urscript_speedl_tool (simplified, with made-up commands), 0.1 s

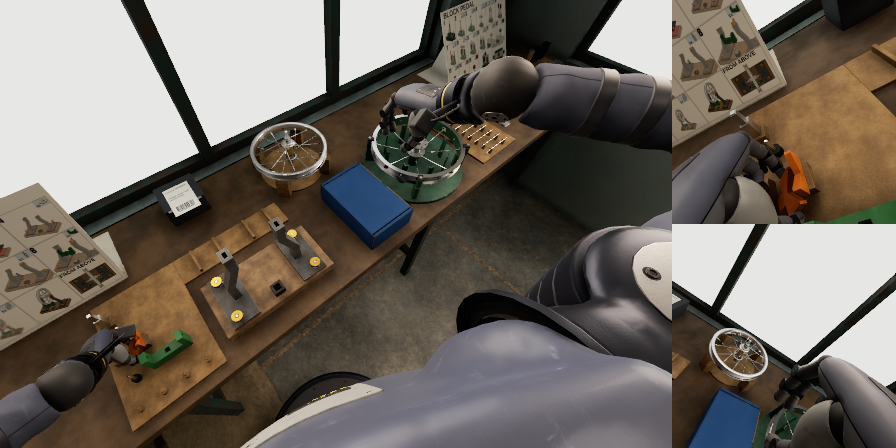R 117 384 450, -11 98 18, -52 -21 83, 33, tips 14 23 124, 24 71 125, 6 71 125, -10 40 66, -22 39 59. L -471 737 131, 14 99 3, 73 -8 -68, 22, tips 15 -22 124, 15 -73 125, 6 -44 67, -10 -40 59, -21 -40 54. Base. Head -27 57. Camera 773, 0 84 55, 100 0 0

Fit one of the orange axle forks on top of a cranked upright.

right: speedl(in_tool([0.000, 0.000, 0.000, 0.00, 0.00, 0.00]), a=5)
right: rq_move(167)
right: set_thumb([0.000, 0.000, 0.000])
right: set_index([0.000, 0.000, 0.000])
right: set_middle([0.000, 0.000, 0.000])
right: set_ring([0.000, 0.000, 0.000])
right: set_little([0.000, 0.000, 0.000])
left: speedl(in_tool([0.003, 0.002, -0.028, 0.00, 0.00, 0.00]), a=5)
left: rq_move(236)
left: set_thumb([0.000, 0.000, 0.000])
left: set_index([0.000, 0.000, 0.000])
left: set_middle([0.000, 0.000, 0.000])
left: set_ring([0.000, 0.000, 0.000])
left: set_little([0.000, 0.000, 0.000])
set_base([0.000, 0.000, 0.00])
set_head([0.00, 0.00])
